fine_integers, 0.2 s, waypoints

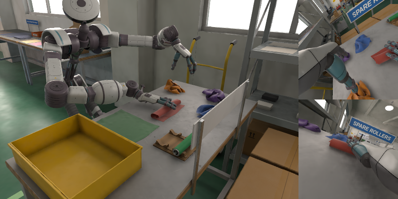R 830 29 812, 46 20 -86, 89 -5 46, 36, tips 73 128 92, 38 177 119, 6 192 121. L 823 263 1042, -1 0 -100, -100 -7 1, 119, tips 22 14 152, 30 -130 154, 6 -130 154. Base. Camera 1516 -961 1465, -56 71 -42, 78 62 1
82956,2875,81169,20218,20294,7188,3635,7271,12806,9173,3754,17717,11928,560,19245,12067,82334,26312,104190,22980,-21341,-49,11900,2156,1353,15195,2991,-12966,15358,581,-13018,15446,0,0,0

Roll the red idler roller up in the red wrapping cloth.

84437,2909,81164,20226,20296,7199,3489,7198,12822,9180,3758,17741,11915,631,18967,12518,82320,26313,104198,22979,-21341,-45,11900,2156,1353,15195,2991,-12966,15358,581,-13018,15446,-17,-12,-3
